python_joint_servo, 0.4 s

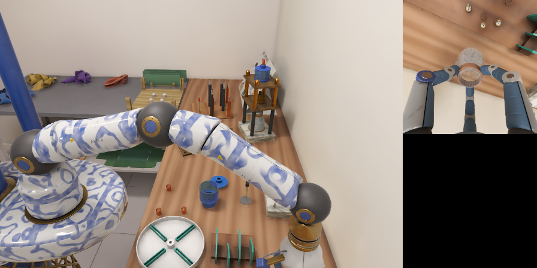R joints 1 66 -26 51 26 63 -105, 692 -139 131, 7 -3 -100, 14 99 -2, 42, tips 0 -30 146, 25 15 146, -24 14 146. Torso joints 588. Base. Camera 514 -513 762, -8 84 -53, 100 9 -1
arm.servo_j([0.026, 1.154, -0.454, 0.885, 0.450, 1.105, -1.830])
arm.gripper.move(0.042)
arm.move_thumb(0.000, -0.030, 0.146)
arm.move_index(0.025, 0.015, 0.146)
arm.move_middle(-0.024, 0.014, 0.146)
torso.move(0.588)
base.move(0.000, 0.000, 0.000)

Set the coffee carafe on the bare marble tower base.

arm.servo_j([-0.028, 0.876, -0.552, 1.252, 0.460, 1.055, -1.778])
arm.gripper.move(0.028)
arm.move_thumb(0.000, -0.014, 0.140)
arm.move_index(0.005, 0.003, 0.137)
arm.move_middle(-0.006, 0.003, 0.137)
